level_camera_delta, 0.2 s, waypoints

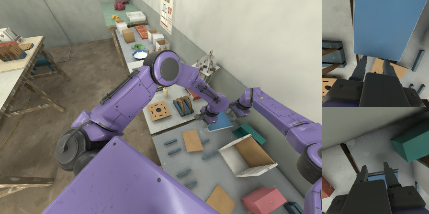R 447 601 350, 2 100 1, 23 1 -97, 44. L 262 603 308, -1 100 0, 23 0 -97, 45. Base. Camera 688, 0 81 58, 100 0 0

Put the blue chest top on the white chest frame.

R489437491499521502499 L495435526500522498499 B500500500
